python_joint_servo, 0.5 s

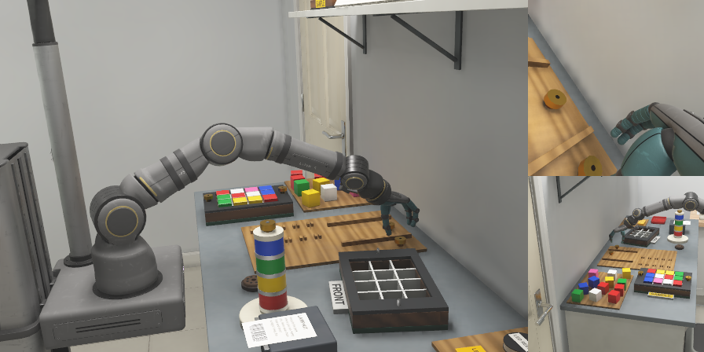R joints -15 57 -20 59 53 25 -45, 718 89 970, 16 5 -99, 95 26 17, 54, tips 13 6 105, 17 72 106, 4 72 106. Torso joints 595. Base. Camera 223 -1111 1493, 13 95 -28, 99 -16 -7
arm.servo_j([-0.261, 0.999, -0.353, 1.030, 0.919, 0.441, -0.780])
arm.gripper.move(0.054)
arm.move_thumb(0.013, 0.006, 0.105)
arm.move_index(0.017, 0.072, 0.106)
arm.move_middle(0.004, 0.072, 0.106)
torso.move(0.595)
base.move(0.000, 0.000, 0.000)

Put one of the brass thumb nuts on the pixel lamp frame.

arm.servo_j([-0.254, 1.015, -0.342, 1.027, 0.926, 0.421, -0.791])
arm.gripper.move(0.045)
arm.move_thumb(0.013, 0.011, 0.105)
arm.move_index(0.017, 0.068, 0.106)
arm.move_middle(0.004, 0.067, 0.106)
